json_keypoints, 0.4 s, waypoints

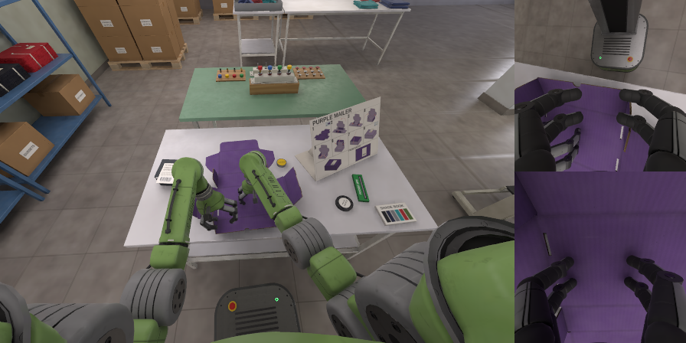R 513 -44 17, 1 1 -100, -1 100 0, 76, tips 19 -46 147, 18 46 146, -18 46 146, -18 -46 146. L 381 78 100, -30 -29 -91, -10 96 -28, 48, tips 19 32 131, 18 -32 131, -18 -32 130, -18 31 130. Base. Head -7 53. Camera 99 -10 767, 60 -7 -80, -12 -99 0
{"right": {"points": [511.6, -44.5, 137.2, 513.6, -92.0, 16.9, 512.7, 4.1, 17.4], "thumb": [18.5, -45.9, 146.7], "index": [18.4, 46.3, 146.2], "middle": [-18.4, 45.8, 146.4], "ring": [-18.4, -45.9, 146.2]}, "left": {"points": [416.4, 113.2, 209.1, 377.3, 110.2, 90.7, 384.2, 45.7, 109.3], "thumb": [18.8, 31.7, 131.2], "index": [18.4, -31.8, 130.8], "middle": [-18.4, -31.6, 130.1], "ring": [-18.4, 31.4, 130.2]}, "base": [0.0, 0.0, 0.000], "head": [-0.123, 0.926]}

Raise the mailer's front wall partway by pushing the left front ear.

{"right": {"points": [509.2, -43.3, 120.5, 509.6, -97.2, 0.5, 509.1, 10.3, 0.4], "thumb": [18.4, -45.8, 146.9], "index": [18.4, 56.5, 147.4], "middle": [-18.4, 45.3, 146.4], "ring": [-18.4, -40.5, 147.6]}, "left": {"points": [458.3, 113.9, 205.3, 430.8, 110.7, 83.7, 435.3, 45.9, 103.3], "thumb": [18.8, 31.6, 131.3], "index": [18.4, -32.1, 130.3], "middle": [-18.4, -31.8, 130.2], "ring": [-18.4, 32.4, 131.0]}, "base": [0.1, 0.1, 0.000]}
